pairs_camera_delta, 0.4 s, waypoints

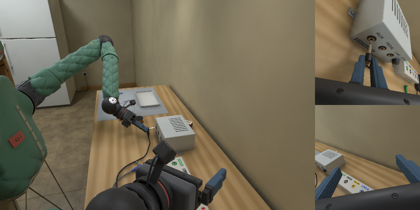R 77 128 411, 63 -13 76, 78 14 -62, 110. L -60 120 954, 82 57 0, 18 -26 -95, 12. Camera 570, 0 -90 -44

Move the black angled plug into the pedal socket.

R: position x=+1 y=+0 z=+0 | L: position x=-6 y=+8 z=-12 rotation rx=+0.2 ry=+0.0 rz=+0.2 grip=-12
